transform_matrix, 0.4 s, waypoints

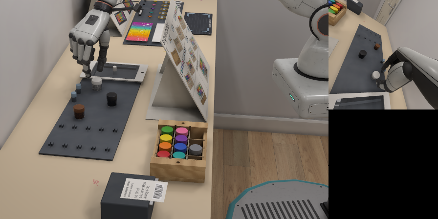R 796 -138 77, 3 3 -100, 61 79 4, 23, tips 22 35 177, 22 98 178, 9 61 105, -14 57 94, -30 55 85. Base. Camera 801 1549 859, -13 -86 -49, -99 13 2
matrix: -0.790 0.613 0.032 0.796 0.613 0.789 0.031 -0.138 -0.006 0.044 -0.999 0.077; gripper: 0.023; thumb: 0.022 0.035 0.177; index: 0.022 0.098 0.178; middle: 0.009 0.061 0.105; ring: -0.014 0.057 0.094; little: -0.030 0.055 0.085
base: 0.000 0.000 0.000

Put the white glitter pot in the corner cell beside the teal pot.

matrix: -0.785 0.619 0.031 0.796 0.620 0.784 0.031 -0.135 -0.005 0.044 -0.999 0.073; gripper: 0.024; index: 0.021 0.098 0.178; middle: 0.009 0.061 0.106; ring: -0.014 0.058 0.094; little: -0.030 0.055 0.084
